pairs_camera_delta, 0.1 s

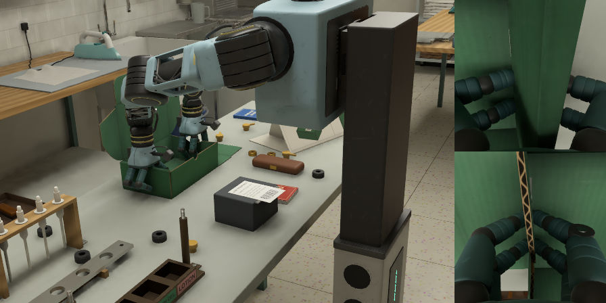R -97 17 1750, 3 93 36, -49 33 -81, 0, tips 19 -5 130, 19 8 131, -19 7 128, -19 -5 127. L -215 111 1565, 5 96 27, -48 26 -84, 17, tips 19 13 107, 19 -20 105, -19 -21 107, -19 11 107. Base. Camera 662, -4 -93 -36

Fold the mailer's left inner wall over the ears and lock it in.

R: position x=-1 y=+3 z=+2 rotation rx=+0.1 ry=-0.1 rz=+0.0 thumb thumb_x=+0 thumb_y=+24 thumb_z=-15 index index_x=+1 index_y=-35 index_z=-26 middle middle_x=+1 middle_y=-27 middle_z=-18 ring ring_x=+1 ring_y=+27 ring_z=-19 | L: position x=+0 y=+2 z=-2 rotation rx=-0.5 ry=+0.6 rz=-0.4 grip=-17 thumb thumb_x=+0 thumb_y=-6 thumb_z=-5 index index_x=+0 index_y=+12 index_z=-5 middle middle_x=+0 middle_y=+13 middle_z=-6 ring ring_x=+0 ring_y=-16 ring_z=-11 | base forward=+0 left=+0 turn_left=+0.0
